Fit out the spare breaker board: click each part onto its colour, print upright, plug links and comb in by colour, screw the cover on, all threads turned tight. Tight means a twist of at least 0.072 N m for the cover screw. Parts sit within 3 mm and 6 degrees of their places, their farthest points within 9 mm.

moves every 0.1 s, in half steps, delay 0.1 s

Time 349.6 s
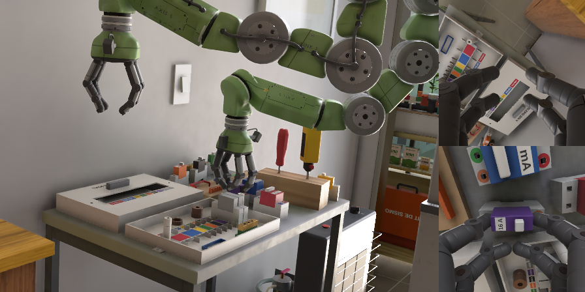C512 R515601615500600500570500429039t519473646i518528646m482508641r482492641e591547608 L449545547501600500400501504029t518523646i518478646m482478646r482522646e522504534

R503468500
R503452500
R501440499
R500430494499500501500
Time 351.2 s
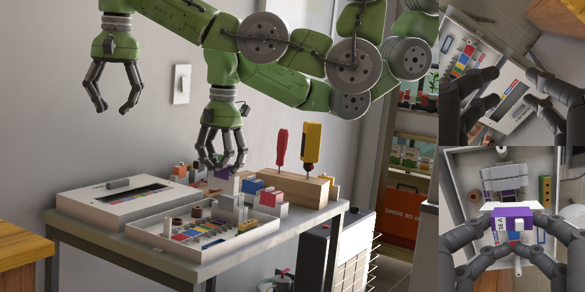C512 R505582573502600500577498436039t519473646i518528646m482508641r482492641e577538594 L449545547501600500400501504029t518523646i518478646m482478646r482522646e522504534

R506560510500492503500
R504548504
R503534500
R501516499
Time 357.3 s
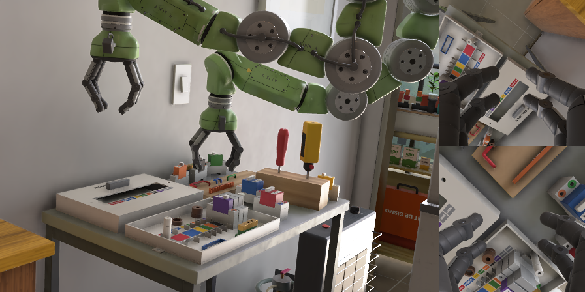C512 R502588623498600507595500530064t519460646i518540646m482540647r482460646e580539611 L449544547501600500400501504029t518523646i518478646m482478646r482522646e522504534

R491500610505444503500
R490500608504444502500
R491502607504446502500
R491502607504448504500
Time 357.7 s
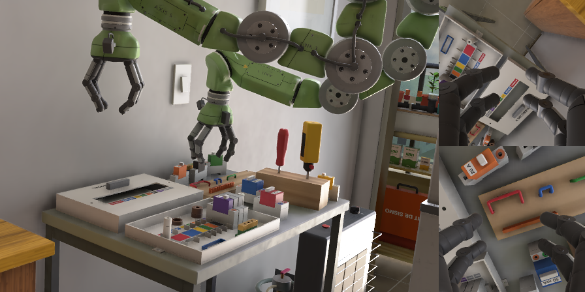C512 R500589647494600508575500566064t519460646i518540646m482540647r482460646e577536620 L449544547501600500400501504029t518523646i518478646m482478646r482522646e522504534

R491502604503450506500
R492504596504454504500
R494508583504460504500
R497512556503472503500
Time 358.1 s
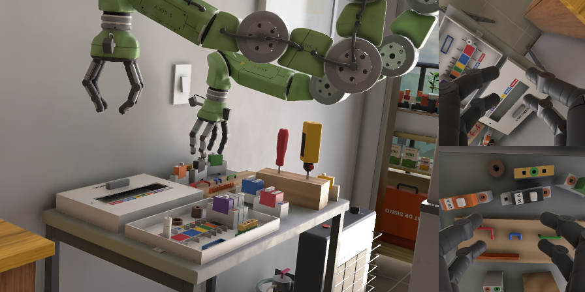C512 R497590668489599506549500587065t519460646i518540646m482540647r482460646e574532630 L449544547501600500400501504029t518523646i518478646m482478646r482522646e522504534

R500514530501484501500
R502510511
R501504501501498501500
hold
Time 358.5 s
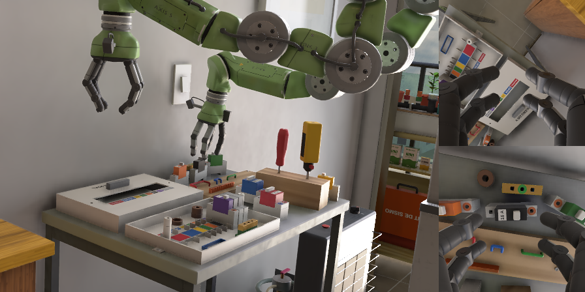C512 R496592672488599506542500591065t519460646i518540646m482540647r482460646e573531632 L449544547501600500400501504029t518523646i518478646m482478646r482522646e522504534

hold
R503498500
hold
R503502500t500503500i500497500m500497500r500503500
R503516500t500508500i500492500m500492500r500509500
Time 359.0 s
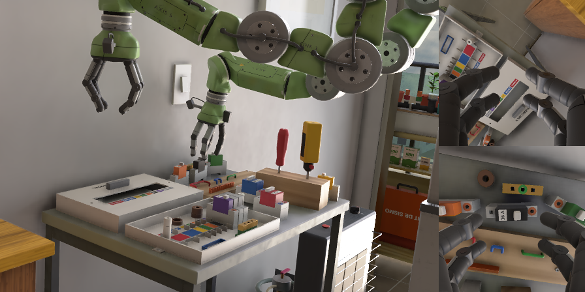C512 R496593672488599506542500591064t519460646i518540646m482540647r482460646e573531632 L449544547501600500400501504029t518523646i518478646m482478646r482522646e522504534

R504530499t500512500i500488500m500488500r500512500
R504536499499500501500t500512500i500488500m500488500r500512500
R503532500t500511500i500488500m500488500r500511500
R503522500t500502500i500495499m500495499r500505499
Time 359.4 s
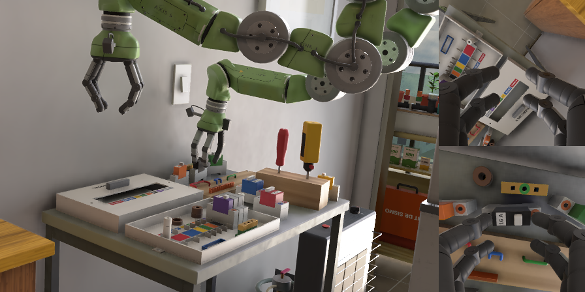C512 R496600672487599506542500591042t519472646i518529647m482527647r482473646e573532632 L449544547501600500400501504029t518523646i518478646m482478646r482522646e522504534

R504516499t500506498i500488497m500490497r500510497
Rt500512496i500481494m500485495r500515495
Rt500513496i500481494m500486495r500514495
Rt500516496i500479494m500488496r500512496
